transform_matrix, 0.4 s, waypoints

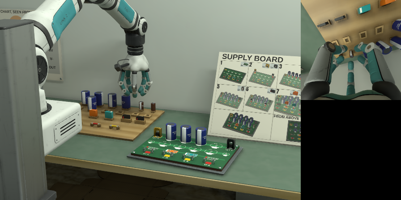R 754 -13 101, 5 4 -100, 95 31 6, 40, tips 0 -28 146, 27 -9 147, 17 23 147, -16 23 147, -27 -8 146. Base. Camera -863 -684 607, 89 34 -30, 35 -94 -1
matrix: -0.316 0.947 0.050 0.754 0.948 0.314 0.042 -0.013 0.024 0.061 -0.998 0.101; gripper: 0.040; thumb: 0.000 -0.028 0.146; index: 0.027 -0.009 0.147; middle: 0.017 0.023 0.147; ring: -0.016 0.023 0.147; little: -0.027 -0.008 0.146
base: 0.000 0.000 0.000

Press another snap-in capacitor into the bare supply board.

matrix: -0.101 0.993 0.059 0.795 0.994 0.098 0.054 0.045 0.048 0.064 -0.997 0.095; index: 0.026 -0.009 0.146; middle: 0.016 0.023 0.146; ring: -0.017 0.023 0.146; little: -0.027 -0.009 0.146
